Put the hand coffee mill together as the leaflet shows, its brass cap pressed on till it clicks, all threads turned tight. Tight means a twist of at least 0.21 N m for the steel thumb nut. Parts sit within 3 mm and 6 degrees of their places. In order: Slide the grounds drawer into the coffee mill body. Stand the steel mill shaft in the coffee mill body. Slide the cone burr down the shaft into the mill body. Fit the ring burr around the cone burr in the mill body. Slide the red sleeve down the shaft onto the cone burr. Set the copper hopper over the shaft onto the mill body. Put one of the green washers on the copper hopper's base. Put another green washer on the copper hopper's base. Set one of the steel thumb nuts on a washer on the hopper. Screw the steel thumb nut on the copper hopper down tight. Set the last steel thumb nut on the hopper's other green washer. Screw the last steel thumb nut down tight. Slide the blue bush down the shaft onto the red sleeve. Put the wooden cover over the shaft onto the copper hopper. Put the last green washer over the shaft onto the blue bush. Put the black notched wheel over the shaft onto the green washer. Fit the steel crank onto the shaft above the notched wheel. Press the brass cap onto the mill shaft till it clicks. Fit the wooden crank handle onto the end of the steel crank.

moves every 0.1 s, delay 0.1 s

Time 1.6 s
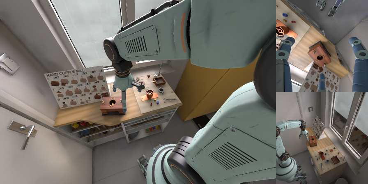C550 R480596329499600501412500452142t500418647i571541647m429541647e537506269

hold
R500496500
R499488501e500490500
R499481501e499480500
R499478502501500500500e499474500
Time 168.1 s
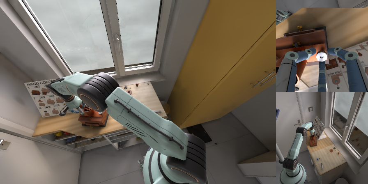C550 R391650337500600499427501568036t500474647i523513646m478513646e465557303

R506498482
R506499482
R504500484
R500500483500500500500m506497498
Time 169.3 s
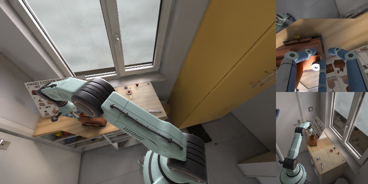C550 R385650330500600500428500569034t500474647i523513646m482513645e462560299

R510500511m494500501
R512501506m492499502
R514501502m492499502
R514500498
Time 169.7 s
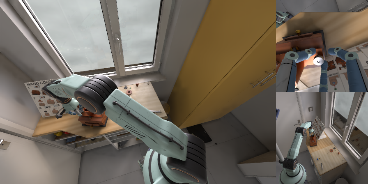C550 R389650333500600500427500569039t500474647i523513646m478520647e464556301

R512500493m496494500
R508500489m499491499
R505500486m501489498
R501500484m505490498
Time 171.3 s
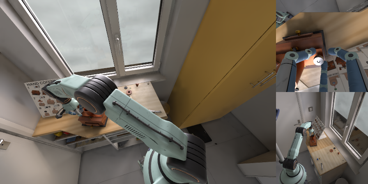C550 R389650333500600500427500569040t500474646i523513646m477521648e464557301

R512500494m495494500
R509500491m500494499
R505499488m502493499
R500500485m505494498
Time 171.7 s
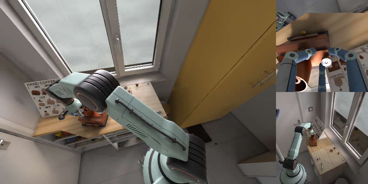C550 R393650330500600500428500569042t500474647i523513646m469516648e466552299

R496500484m507495498
R489500486m509496498
R482500491m507498499
R480501502m506500499
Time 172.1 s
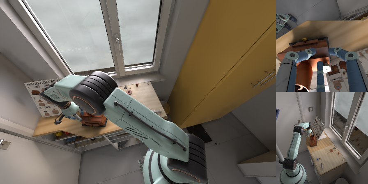C550 R389650324500600500428500569035t500474647i523513646m476508646e464553297

R484502511m503502500
R493501517m502504500
R502501519m499506502
R507501516m497505502
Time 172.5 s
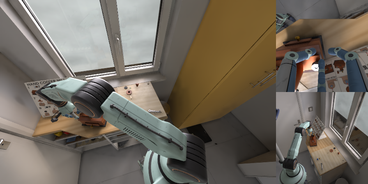C550 R385650330500600500428500569031t500474646i523513646m485511644e462560299

R510501512m493504503
R513501507m491503503
R514501504m491502502
R514500499m489496502
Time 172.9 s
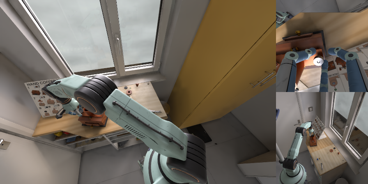C550 R389650333500600500427500569038t500474646i523513646m481522647e464557301

R513500494m492492501
R510500489m495490500
R505500487m501491498
R500500485m505493498
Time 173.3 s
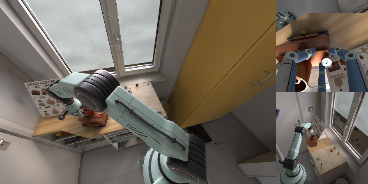C550 R393650330500600500428500569041t500474646i523513646m470514648e466552299

R496500484m507496498
R489500486m506497499
R483500491m505498499
R481501502
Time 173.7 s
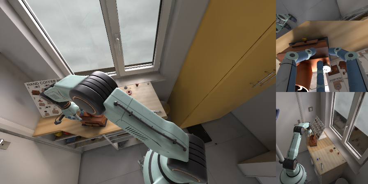C550 R389650324500600500428500569035t500474646i523513646m476507646e464553297

R484501512
R492501518m500503500
R501501519m497506502
R508502516m494508503
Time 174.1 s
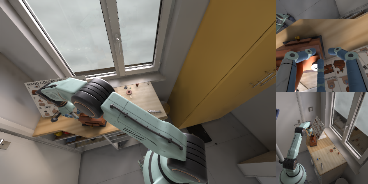C550 R385650330500600500428500569030t500474646i523513646m485508644e462560299

R511502513m491507504
R513501508m488505504
R514501505m488503503
R512500507m491500502
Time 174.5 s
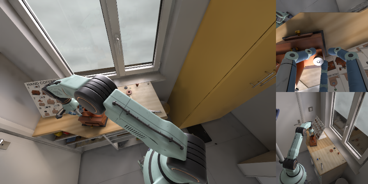C550 R389650333500600500427500569039t500474646i523513646m478521647e464557301

R507499511m494496501
R503500508m499494500
Rm503495499
hold
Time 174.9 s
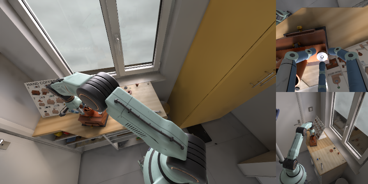C550 R391650336500600500428500569039t500474646i523513646m474514648e465557302

hold
R503500492
R505500484
R505499482
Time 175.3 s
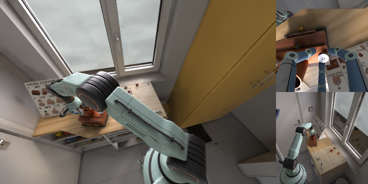C550 R392650333500600500428500569039t500474646i523513646m474515648e466554301

R503500484m504498499
R500500484m507498498
R495500483m509498497
R488500485m510498497
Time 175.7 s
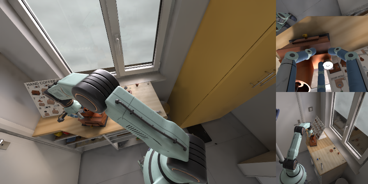C550 R392650326500600500428500569038t500474646i523513646m473512647e466551298

R481500491m509500498
R480500502m507502499
R484502511m502503500
R493501517m497502501
